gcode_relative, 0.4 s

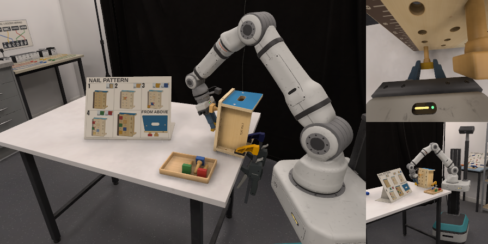R 338 -396 62, -37 20 -91, 48 88 0, 32. Base. Camera 492 645 570, -1 -91 -43, -100 3 -4

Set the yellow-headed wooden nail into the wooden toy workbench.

G91 G1 X-0.5 Y0.0 Z-0.2 A-0.1 B-0.2 C-0.5 S46.8
